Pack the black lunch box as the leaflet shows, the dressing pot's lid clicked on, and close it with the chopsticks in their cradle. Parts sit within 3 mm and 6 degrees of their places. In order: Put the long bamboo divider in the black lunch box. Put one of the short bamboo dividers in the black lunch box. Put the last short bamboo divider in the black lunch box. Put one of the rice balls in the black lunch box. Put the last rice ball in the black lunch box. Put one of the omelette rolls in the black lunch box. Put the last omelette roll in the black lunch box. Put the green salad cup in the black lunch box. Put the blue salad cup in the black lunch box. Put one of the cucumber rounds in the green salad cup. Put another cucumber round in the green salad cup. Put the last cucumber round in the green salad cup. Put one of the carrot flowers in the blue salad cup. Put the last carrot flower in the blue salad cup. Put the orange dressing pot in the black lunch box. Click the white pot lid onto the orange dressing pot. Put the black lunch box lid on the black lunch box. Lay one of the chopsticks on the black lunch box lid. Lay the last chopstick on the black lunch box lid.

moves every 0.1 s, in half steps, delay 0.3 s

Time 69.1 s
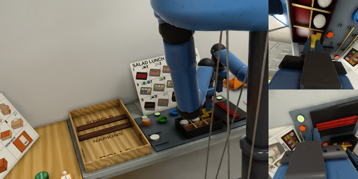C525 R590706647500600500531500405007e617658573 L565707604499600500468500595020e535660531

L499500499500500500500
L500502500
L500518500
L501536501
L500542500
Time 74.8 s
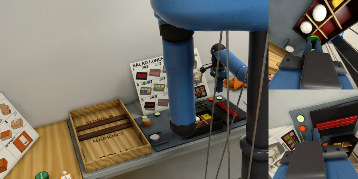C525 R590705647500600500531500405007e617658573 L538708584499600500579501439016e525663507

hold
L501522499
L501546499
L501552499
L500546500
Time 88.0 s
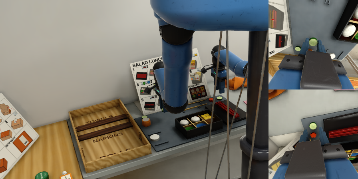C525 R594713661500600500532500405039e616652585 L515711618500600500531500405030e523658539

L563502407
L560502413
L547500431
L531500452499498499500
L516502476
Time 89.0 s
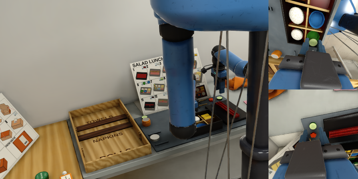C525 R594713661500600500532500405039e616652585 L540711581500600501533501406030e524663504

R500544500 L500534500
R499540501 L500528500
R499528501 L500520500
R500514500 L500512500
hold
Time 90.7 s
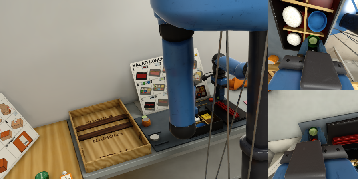C525 R594724662500600500532500405030e616652586 L540719582500600500532500405034e524663503

R454444430 L439474555
R441466412 L419488572
R436488403 L409498579499500501505
R433498401 L405502583
R433500401 L406502584
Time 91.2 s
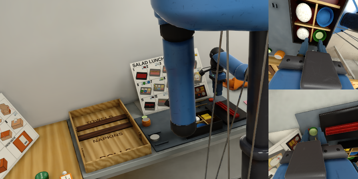C525 R588712653500600501532501405030e616655578 L533712588500600500532500405034e525663509

R433502401 L406502584501502501500
R434502399 L406502584
R433500398 L408502583
R433500398 L412502579
R434500399 L429502562
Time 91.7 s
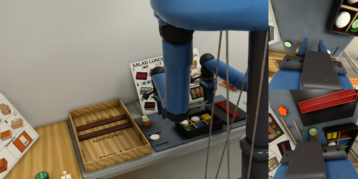C525 R570711627500600501532501405030e616660561 L507712611500600500532499405039e521660532

R433500401 L450502544
R434502399497498500500 L474500522
R438500403 L493498507
R452500423
R466500446
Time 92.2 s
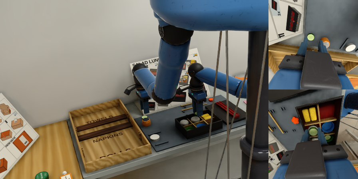C525 R551710599500600501532501405030e616662552 L486713629500600500532499405039e511651553

R482500473
hold
hold
hold
R500514500 L501520499
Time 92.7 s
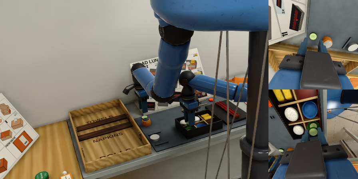C525 R540711582500600500532500405030e613661550 L486713630500600500532500405039e511650554

R500530500 L501540499
R500534500 L500546500
R500530500 L499540501
R500520500 L500528500
R501512499 L500514500
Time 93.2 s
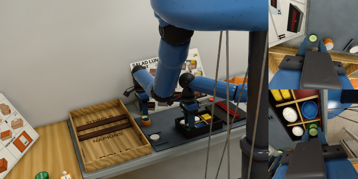C525 R540714582500600500532500405030e613662550 L486718630500600500532500405039e511650555

hold
hold
R499498499500500500504 L501500499500500500490
hold
L500500500
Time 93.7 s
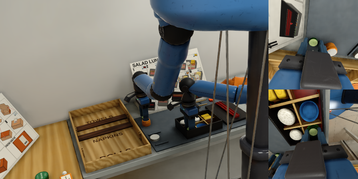C525 R540719582500600500532500405030e613662550 L486724630500600500532500405039e510649556

hold
hold
R500500500
hold
hold
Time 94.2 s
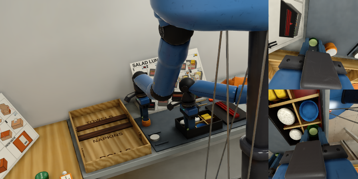C525 R540719582500600500532500405034e613662550 L486724630500600500532500405030e510649556

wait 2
R500480500 L503472497
R504462504501494501500 L511446489
R518464533501468501500 L538440465
R535474561500440500500 L565446441
R543486578500424500500 L580466430
R549496587501418499503 L585488427
R549502592501414499500 L587500426
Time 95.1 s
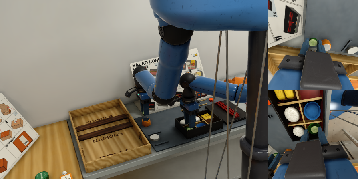C525 R541713585500600500543500409034e614662551 L489715627500600500532500405030e513653550

R547502594500410500500 L587502423
R549502592501410499500 L587502420499498499500
R550502594501410499500 L590500420
R550502594501410499500 L590500420
R550502594501408499500 L588502421
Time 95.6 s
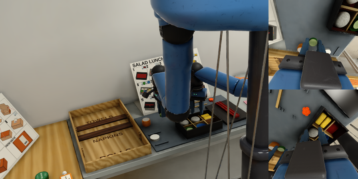C525 R554712609499600499594501467037e614661556 L512710607499600500532501405030e523661528

R552502595501408499500 L575502431
R552502598501408501500 L557502449
R550502597501406501500 L536502468
R549502595501408499500 L514502486
R543502584501420499500 L503500497
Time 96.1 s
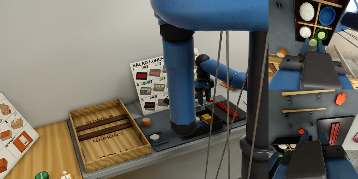C525 R569712635500600500586500551037e612658568 L535710586499600500532501405030e525663507

R532500561501442499500
R518500535501464499500
R508498514
hold
hold
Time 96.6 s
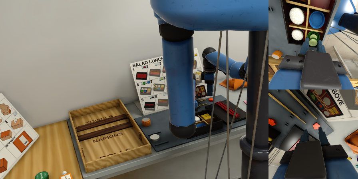C525 R581713658500600499527501596037e611652584 L540711582500600500532500405030e524663504

R499500499
hold
hold
L503500500
hold
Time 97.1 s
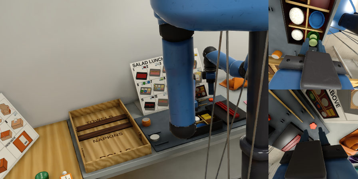C525 R582713660500600500520500598037e611651586 L540711582500600500532500405030e524663504

hold
hold
R500520500500498500500 L500512500
R500540500 L500524500
R500544500501498501500 L500526500
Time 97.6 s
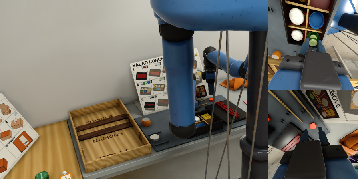C525 R582713660500600500520500598037e611651586 L540711582500600500532500405030e524663504

R499538501 L500524500
R500528500 L500518497
R500514500 L501510499
L500504500
hold
